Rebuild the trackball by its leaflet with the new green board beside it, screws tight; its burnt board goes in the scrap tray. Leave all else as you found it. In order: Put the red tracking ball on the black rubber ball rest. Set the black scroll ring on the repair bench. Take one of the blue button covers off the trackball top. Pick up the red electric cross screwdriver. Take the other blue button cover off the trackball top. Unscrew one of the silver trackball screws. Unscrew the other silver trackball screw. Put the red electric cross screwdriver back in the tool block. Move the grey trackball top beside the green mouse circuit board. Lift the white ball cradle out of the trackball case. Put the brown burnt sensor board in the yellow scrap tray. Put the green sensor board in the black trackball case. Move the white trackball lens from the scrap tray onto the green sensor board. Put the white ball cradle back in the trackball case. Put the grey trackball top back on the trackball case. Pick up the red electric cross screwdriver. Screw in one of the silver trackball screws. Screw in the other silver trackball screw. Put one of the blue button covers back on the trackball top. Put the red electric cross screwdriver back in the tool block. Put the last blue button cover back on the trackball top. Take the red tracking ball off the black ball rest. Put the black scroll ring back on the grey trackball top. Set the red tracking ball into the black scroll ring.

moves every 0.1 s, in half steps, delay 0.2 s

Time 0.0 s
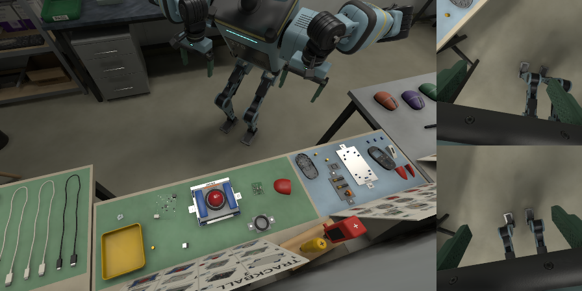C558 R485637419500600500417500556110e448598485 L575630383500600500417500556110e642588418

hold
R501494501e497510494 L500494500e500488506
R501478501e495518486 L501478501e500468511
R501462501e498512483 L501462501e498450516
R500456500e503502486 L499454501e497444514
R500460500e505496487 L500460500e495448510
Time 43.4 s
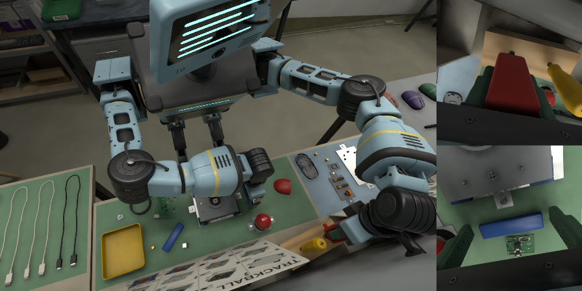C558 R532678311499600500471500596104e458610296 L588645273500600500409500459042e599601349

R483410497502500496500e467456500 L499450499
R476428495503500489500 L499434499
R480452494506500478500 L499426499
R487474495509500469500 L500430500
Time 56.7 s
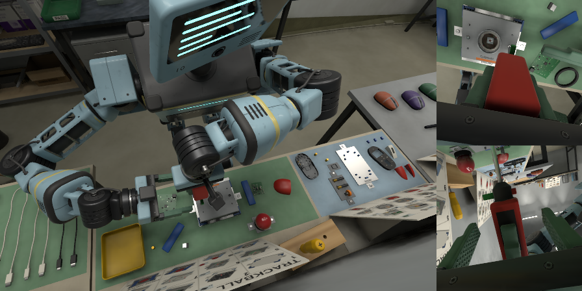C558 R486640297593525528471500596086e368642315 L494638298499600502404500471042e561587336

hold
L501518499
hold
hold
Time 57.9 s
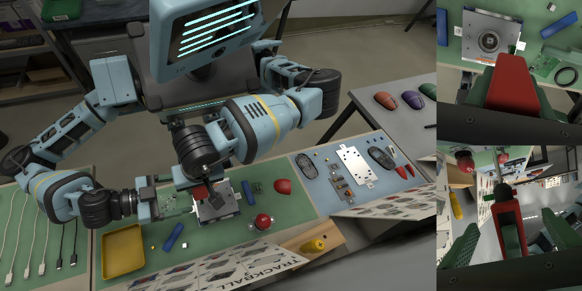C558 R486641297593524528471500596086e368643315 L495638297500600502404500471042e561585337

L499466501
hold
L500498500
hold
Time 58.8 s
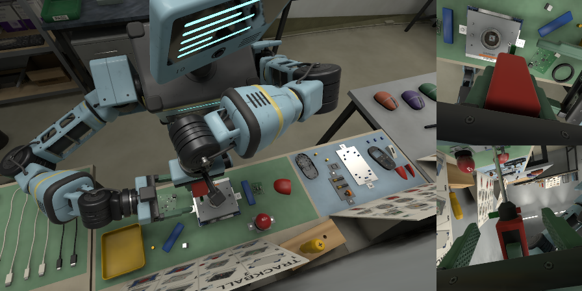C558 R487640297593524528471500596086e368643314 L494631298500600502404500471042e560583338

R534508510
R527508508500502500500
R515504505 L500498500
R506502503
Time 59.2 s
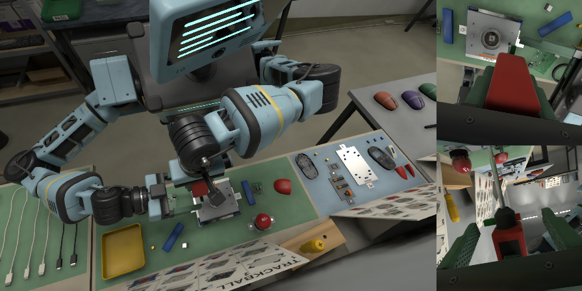C558 R493642299593524528471500596086e372645311 L495631298500600502404500471042e560583338

hold
R500500500500500500470
hold
hold
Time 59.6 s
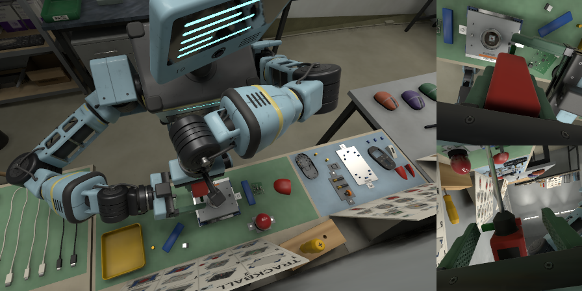C558 R495643300593524527472500596083e373645311 L495631297500600502404500471042e560583338

hold
R499500501500500500530
hold
R500500500
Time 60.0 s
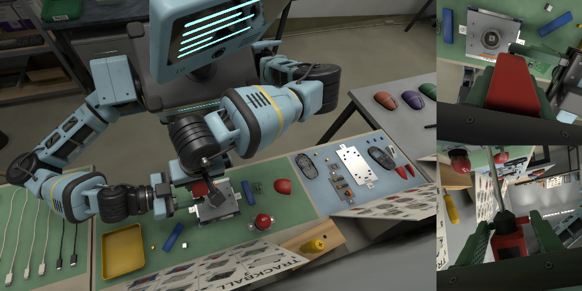C558 R495642300593524527472500596056e373645311 L495631297500600502404500471042e560583338

hold
hold
hold
R472496493 L526494495
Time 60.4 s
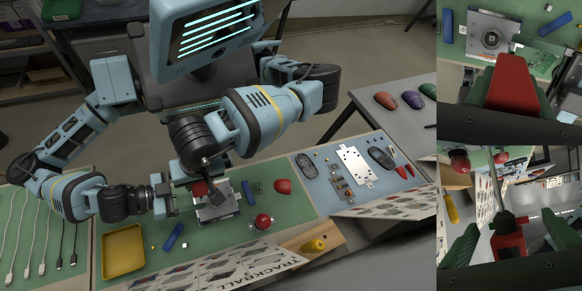C558 R495642300593524527472500596086e373645311 L495631297500600502404500471042e560583338

R445494488500498500486 L553492489500498500500
R439502491494496508500 L577488486500496500500e555498515
R449512496488492517500 L590488485e560496520
R462518500484490524500 L598486482500496500500e564500522
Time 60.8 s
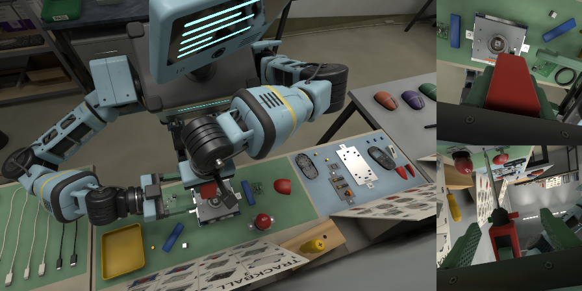C558 R486642298592527528471501596072e367643316 L504630296500600502405500470042e567583340

R472522505482486528500 L600486481500496500500e562504522
R476524506481486529500 L600486481500496500500e556506522
R476526506481486529500 L600486481500496500500e552506523
R477526508481486532500 L598486482500496500500e546504523
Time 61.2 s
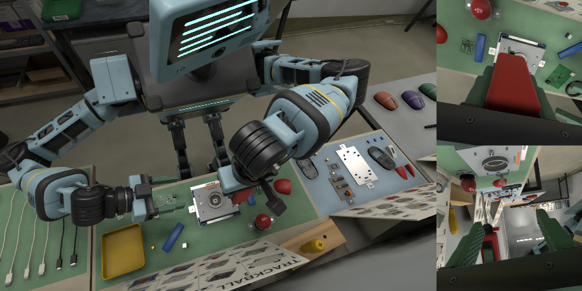C558 R479646299582547531461507592072e366638315 L526627292499600502406500467042e580584345

R477528508481486532500 L600486481499496499500
R478530509479486530500 L600486481499496499500
R477530508481486529500 L600488481501496499500
R477528508481486529500 L598488479501496499500
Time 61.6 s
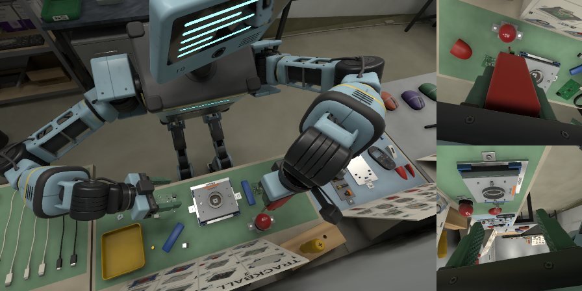C558 R474653300566569530450510586072e369635312 L547624288499600502407500464042e590586349

R476528506481486529500e515484483 L597490478500496500500e522506515
R476528506479486530500 L598492476499496499500e517504512
R476526506479486530500 L597494475499496499500e511510503
R476526506481486529500 L592498469500496500500e499512490
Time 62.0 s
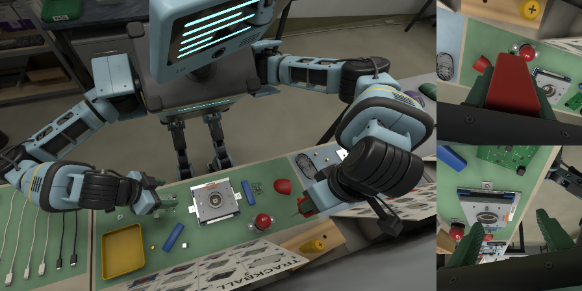C558 R468659301546585524439510579072e372633309 L568622283499600502408500461042e595588352

R474526505481486529500 L583500460500496500500e484512482
R474526505479486530500 L562500458
R476526506479486530500 L539500463
R477524505481486529500 L515498478
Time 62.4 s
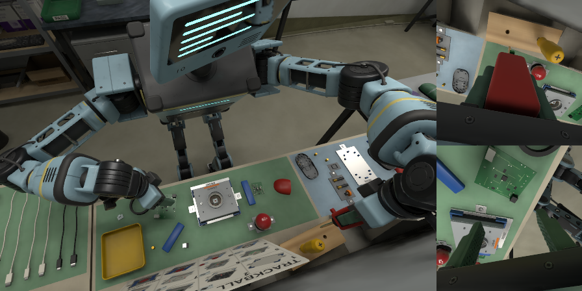C558 R463664303524596514429507571072e376631305 L586622276499600502409500459042e592591348

R477522505482488528500 L502498493
R481516504485490522500
R486512502488492517500
L499498499
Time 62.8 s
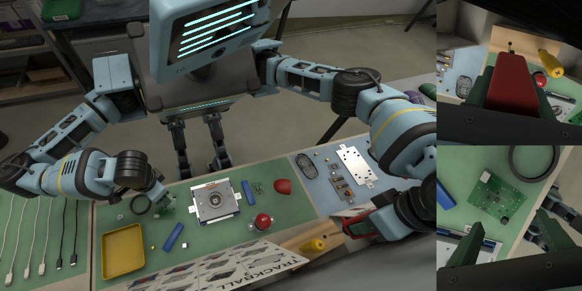C558 R459669304504600503423502563072e381631302 L588622273499600502409500459042e589592345

R497502500498500504500
hold
R500500500500500500500
L499502501
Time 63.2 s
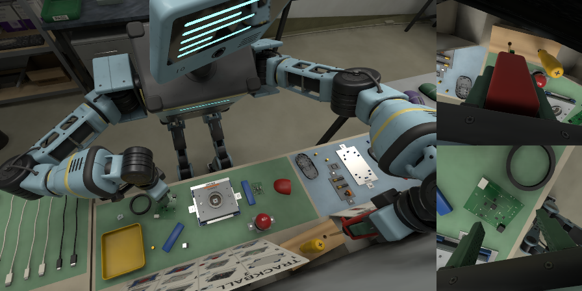C558 R458670304500600500422500562072e383630301 L588622273499600502409500459042e589592345

L499518501499498499500
L500534500
L500538500
L500534500
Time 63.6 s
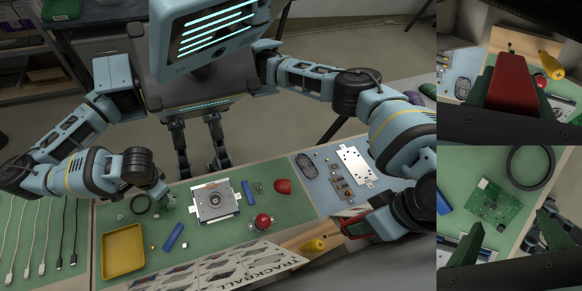C558 R458670304500600500421500562072e382630301 L588626273500600502409501458042e592593346

L500526500
L500518500
hold
L499514499500500500500
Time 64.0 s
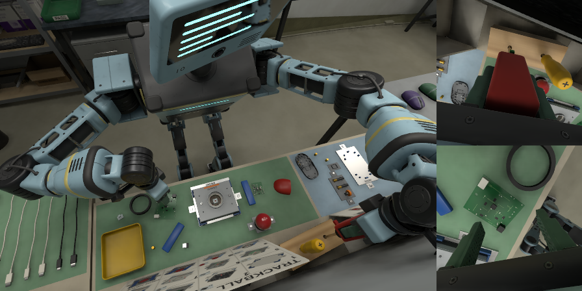C558 R458670304500600500421500562072e382630301 L588631273500600501409500458042e594595347

hold
L500496500
L500498500
L500518500e507502504
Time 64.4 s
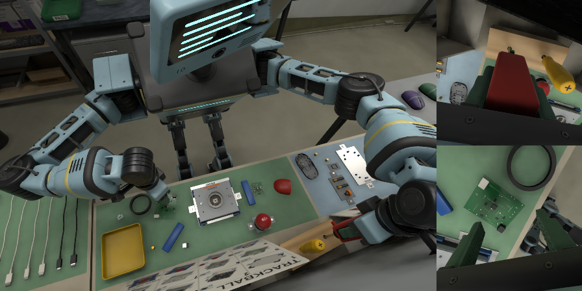C558 R458670304500600500421500562072e382631301 L588633273500600501409500458042e595596347

R500500500 L500538500e514512506
L500546500e515514508
L501544501
L500530500
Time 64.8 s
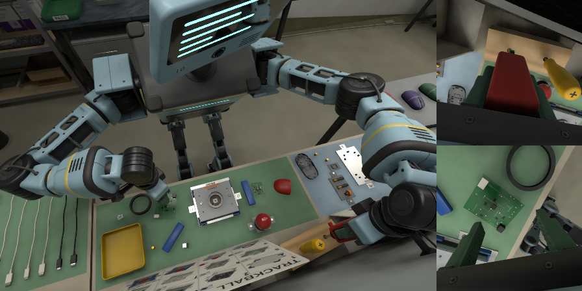C558 R458670304500600500421500562072e382631301 L588640273500600501409500458042e597598348

L500518500
L500506500
hold
hold
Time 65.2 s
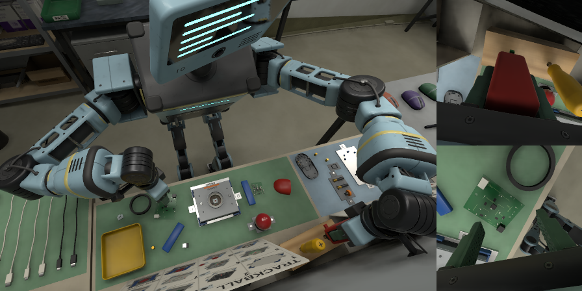C558 R458670304500600500421500562072e382630301 L588645273500600501409500458042e598600348

L501500499
L500500500500500500528
hold
L500498500
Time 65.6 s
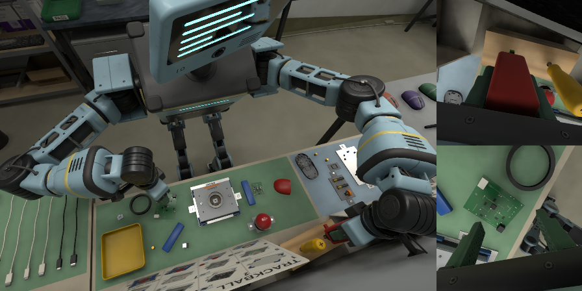C558 R458670304500600500421500562072e382630301 L588645273500600501409500458043e598600348

hold
hold
hold
L500482500
L500462500
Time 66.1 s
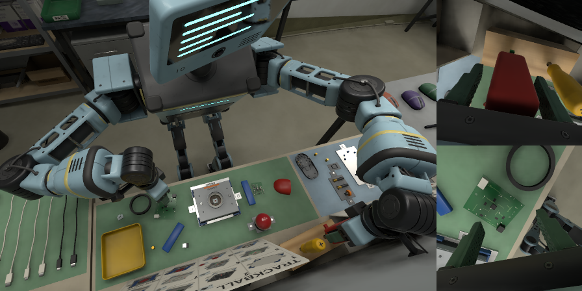C558 R458670304500600500421500562072e382630301 L588644273500600501409500458070e598600348

L500454500
L500456500
L501456499
L500454500
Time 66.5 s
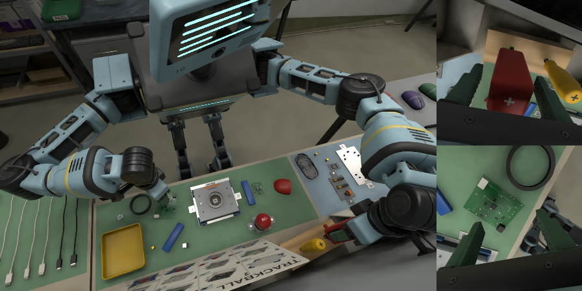C558 R458670304500600500421500562072e382630301 L588637273500600501409500458070e596597348

L500456500
L497456500
L484456504
L467458512500502500504e487472507
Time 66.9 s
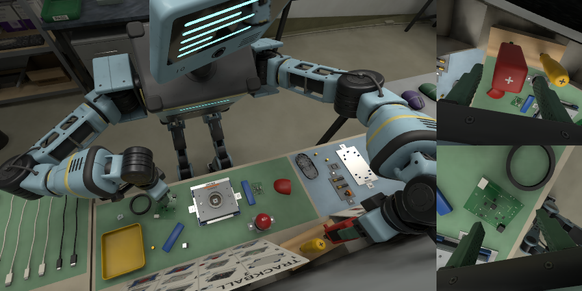C558 R458670304500600500421500562072e382630301 L588627273500600501409500458070e592593346

L451466518500510500500
L443478521500518500500
L444488519500528500500
L448492518500534500500
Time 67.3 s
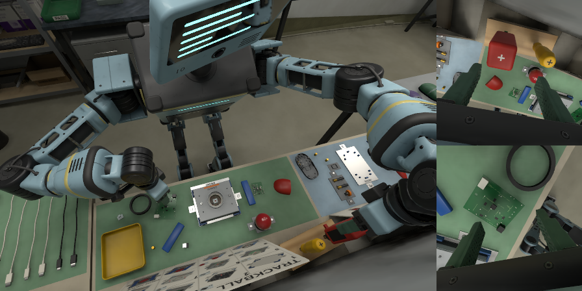C558 R458670304500600500421500562072e382631301 L580619276500600501407500463074e590588348

L444494519500536500500
L440496521499536501500
L436496522499536501500e497490503
L433496525501536501500e491488503
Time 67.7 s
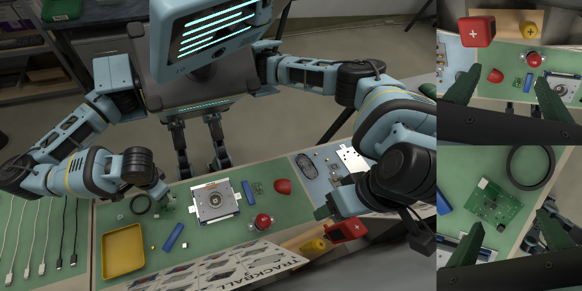C558 R458670304500600500421500562072e382631301 L568618280501600501401501487074e591587349

L427498527501536501500
L424500527500536500500
L423500526500538500500
L421500527500538503500
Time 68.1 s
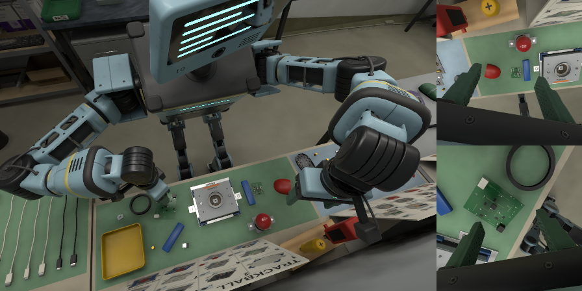C558 R458670304500600500421500562072e382631301 L553617285500600501401500514074e589585349

L424502527500536503500e478490491
L426504526500536500500e475492491
L428508526500536500500e475496488
L434514523499536501500
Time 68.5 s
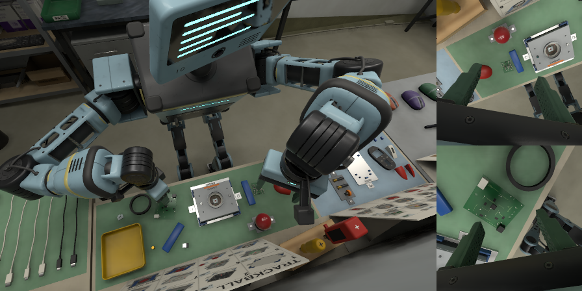C558 R458670304500600500421500562072e382630301 L537617291500600500409500540074e584584347

L440522521499536501500
L443528521500536500500
L447534519500536500500
L453542517501536501500
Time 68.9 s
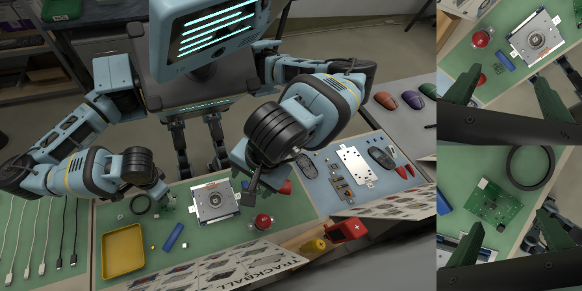C558 R458670304500600500421500562072e382630301 L523621295500600500423500564074e580585343

L454562515501536501500
L454578515499536501500e492534480
L461592514499534501500e492536480
L471598510500530500500
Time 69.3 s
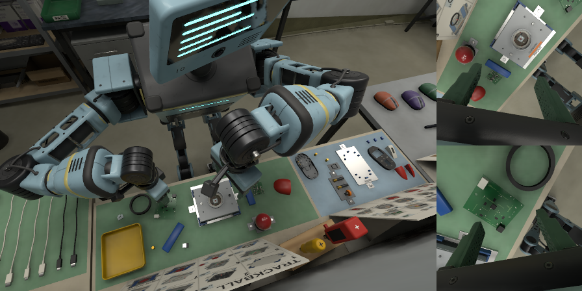C558 R458670304500600500421500562072e382630301 L512633299500600500443500582074e577592339

L480602508500528500500
L489596505499526501500
L494580503499520501500
L499558501500514500500e502528493
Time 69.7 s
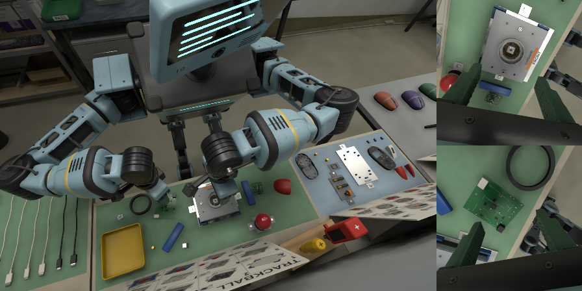C558 R458670304500600500421500562072e382631301 L506654301500600500463500593074e576602334

L499530501e501508499
L500508500
hold
hold
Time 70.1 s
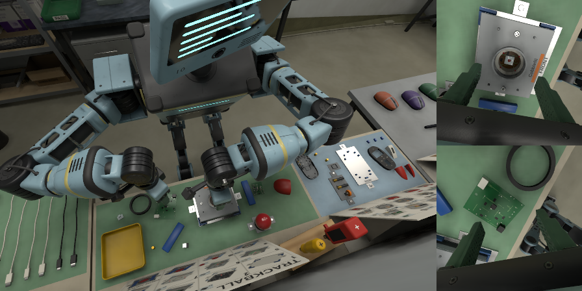C558 R458670304500600500421500562072e382631301 L506664301500600500471500596074e576606333

L500500500
L500504500
L500520500
L500536500
L500542500
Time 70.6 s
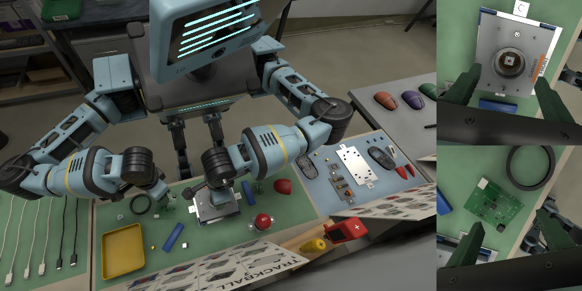C558 R458670304500600500421500562072e382631301 L506665301500600500471500596074e576607333

L500536500
L500526500
L500514500
L500512500
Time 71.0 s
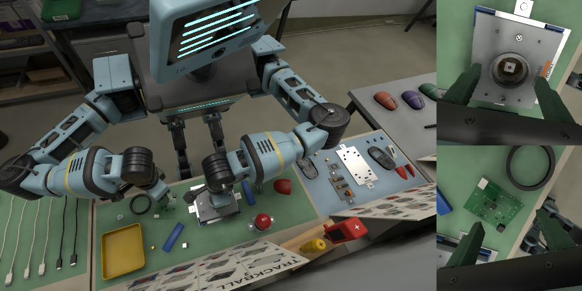C558 R458670304500600500421500562072e382631301 L506673301500600500471500596074e576611332

L500512500
hold
hold
L500500500500500500471
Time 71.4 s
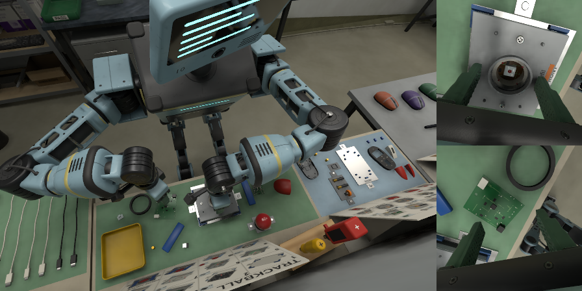C558 R458670304500600500421500562072e382631301 L506676301500600500471500596074e577613332

hold
hold
hold
hold
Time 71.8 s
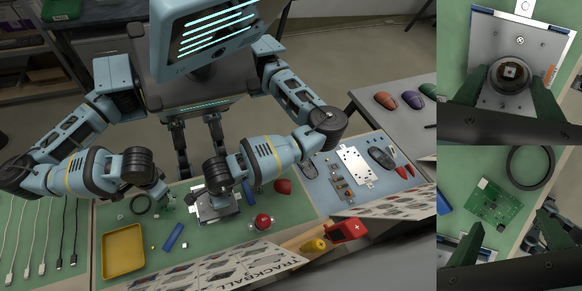C558 R458670304500600500421500562072e382631301 L506676301500600500471500596057e577613332

hold
L500496500
L500490500
L500484500
L500484500
L500488500
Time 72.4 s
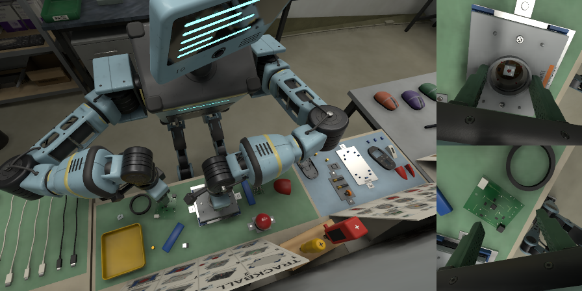C558 R458670304500600500421500562072e382631301 L506674301500600500471500596057e577612332

hold
hold
hold
L500488500
R506500500 L504476502e505482506
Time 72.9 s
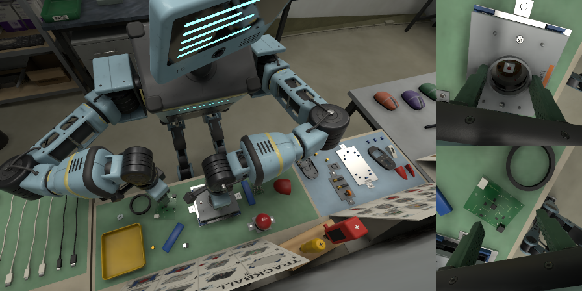C558 R458670304500600500421500562072e382631301 L506672301500600500471500596057e577611332

R527500499 L522476506e519480512
R557498499 L546484514e545490521
R585498497 L576494522501500501500e570500533
R602498498e602482457 L594502527e585502547
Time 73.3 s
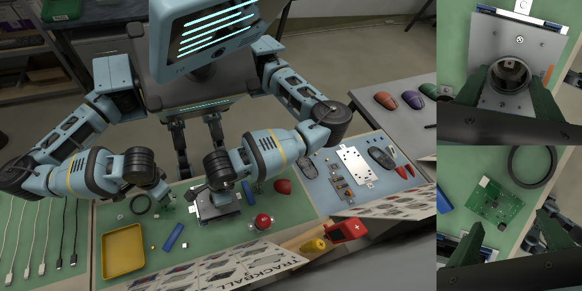C558 R461670304500600500421500562072e389631297 L509668302500600500471500596057e581608335

R608498498e605470462 L601508529e590506555
R608496498e607476471 L599508530500500500500e586508559
R606496496 L597508530e579512563
R601498496 L594508527501500501500e570508566
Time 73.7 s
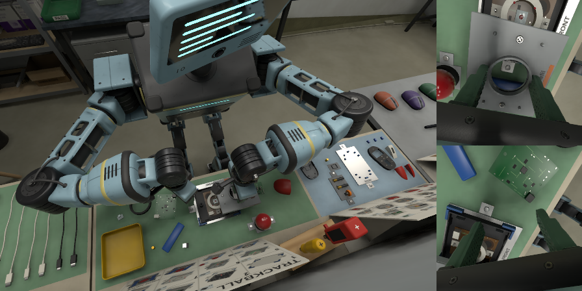C558 R483669303500600500421500562072e411627289 L529669308499600500471500596057e600609346

R582498497 L576506522e556510557
R559498499 L555504517500500500500e537506542
R530500500 L528504509
hold
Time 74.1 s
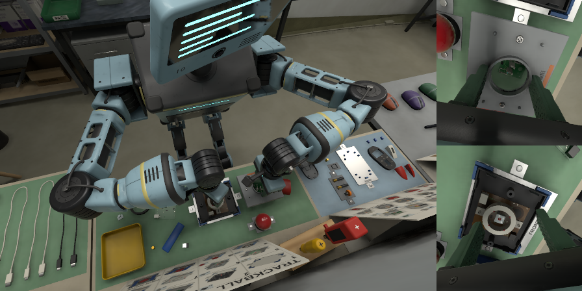C558 R503669302500600500421499562072e429625288 L547670313498600500471499596057e612611359

L499498499
R500500500
hold
hold
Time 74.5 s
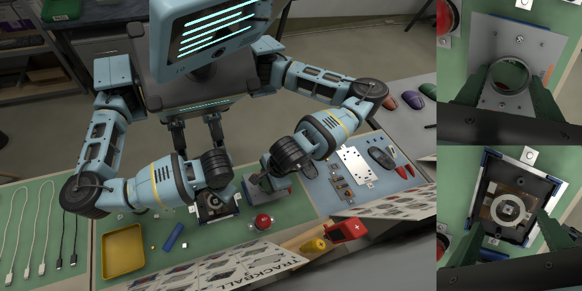C558 R505669302500600500421500562072e430625288 L549671314499600500471499596057e613611359

R501512499
R500524497
R500526497
R501524499
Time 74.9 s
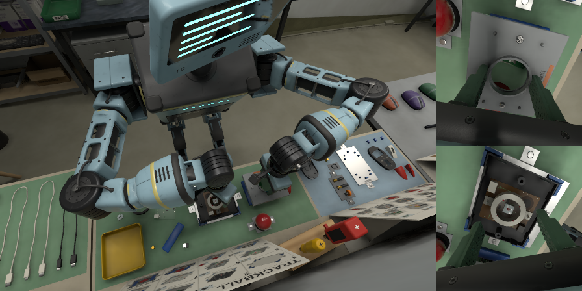C558 R505671302500600500421500562072e430627288 L549671314498600500471499596057e613611359

R501530499
R500534500
R500528500
R500518500
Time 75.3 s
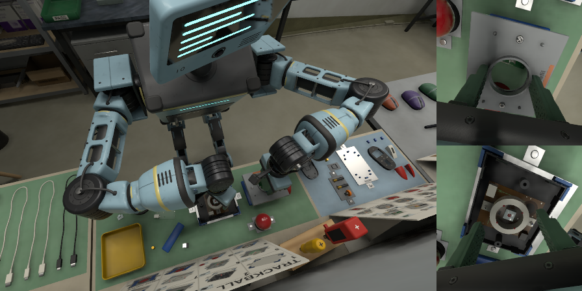C558 R505677302500600500421500562072e430630288 L549671314498600500471499596057e613611359

hold
hold
R500500500500500500471
hold
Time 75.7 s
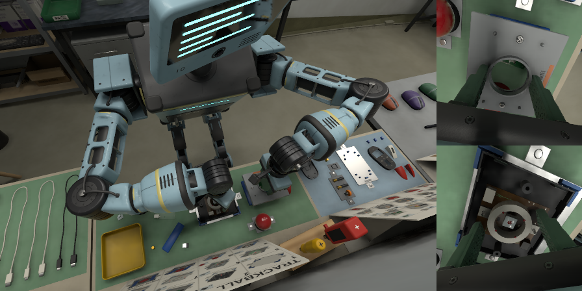C558 R505680302500600500421500562072e430632288 L549671314498600500471499596057e613611359

hold
hold
hold
hold
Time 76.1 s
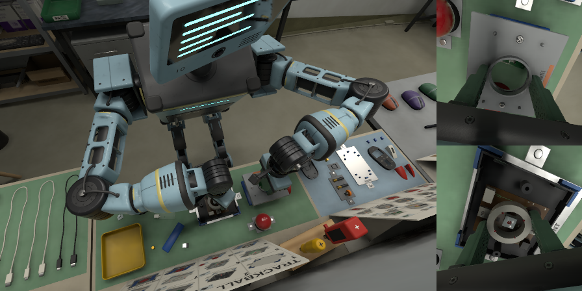C558 R505680302500600500421500562055e430632288 L549671314498600500471499596057e613611359

R500500500499500496500
R500502500499500490500
R500504500498500489500
R500506500498500489500
R500496500
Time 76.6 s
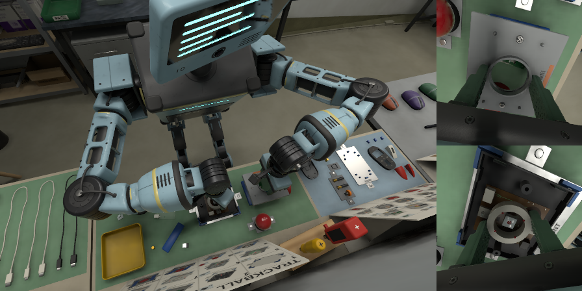C558 R505680302505600499422505562055e427632288 L549670314498600500471499596057e613611359

R500484500
R500464500503500509500
R500454500502500517500
R501468501501500513500
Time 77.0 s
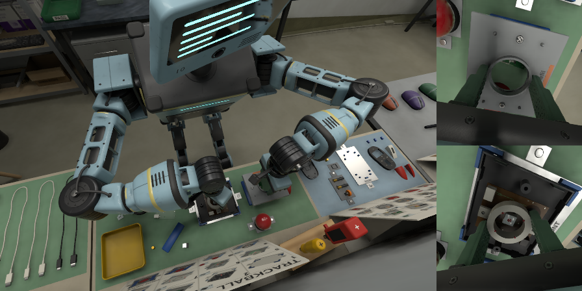C558 R505676302506600499422505562055e427631288 L549671314498600501471499596057e613611359

hold
R499500499
hold
hold
